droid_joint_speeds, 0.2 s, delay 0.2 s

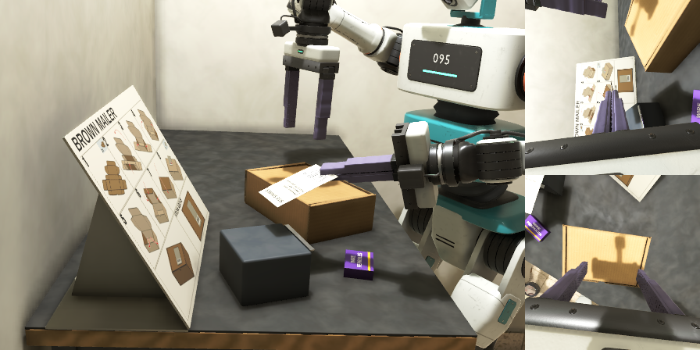R joints 114 9 -101 72 113 -91 62, 502 -20 1037, 3 0 -100, -1 -100 0, 99. L joints 72 67 -82 96 -22 27 24, 595 189 1014, 56 -80 -23, -32 5 -94, 0. Torso joints 332. Camera 1147 877 1282, -50 -81 -30, -86 51 4

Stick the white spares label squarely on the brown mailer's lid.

[0.00, -0.01, 0.00, -0.01, 0.00, 0.00, 0.00, 0.22, 0.58, 0.12, -1.00, 1.09, -0.33, -1.25, 0.24, 1.00, 0.000]
